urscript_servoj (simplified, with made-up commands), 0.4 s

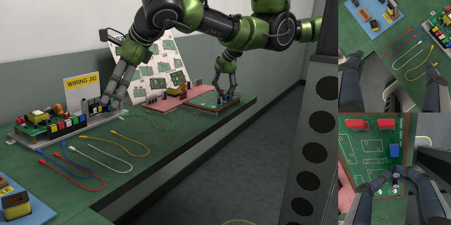R joints -30 -32 114 -19 -49 -145, 286 -126 65, -5 3 -100, -100 -7 5, 7, tips 0 -13 145, 12 13 146, -12 11 147. L joints 70 -21 127 45 -95 64, 282 489 214, 30 40 -87, 73 -68 -6, 126, tips 0 75 145, 12 -74 147, -12 -74 147. Torso joints 837. Base. Camera -206 908 418, 56 -74 -37, -80 -60 1
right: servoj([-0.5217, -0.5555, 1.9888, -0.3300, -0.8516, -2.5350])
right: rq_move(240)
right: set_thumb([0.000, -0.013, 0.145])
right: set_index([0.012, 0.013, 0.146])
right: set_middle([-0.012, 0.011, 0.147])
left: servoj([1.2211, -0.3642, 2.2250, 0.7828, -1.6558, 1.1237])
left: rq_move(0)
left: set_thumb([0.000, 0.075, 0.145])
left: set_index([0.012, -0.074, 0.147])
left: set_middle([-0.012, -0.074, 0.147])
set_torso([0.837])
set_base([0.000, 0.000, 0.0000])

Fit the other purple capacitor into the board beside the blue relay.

right: servoj([-0.5172, -0.5516, 1.9644, -0.3289, -0.8258, -2.5374])
right: rq_move(255)
right: set_thumb([0.000, -0.006, 0.143])
right: set_index([0.012, 0.009, 0.144])
right: set_middle([-0.012, 0.004, 0.145])
left: servoj([1.2202, -0.3642, 2.2251, 0.7824, -1.6553, 1.1244])
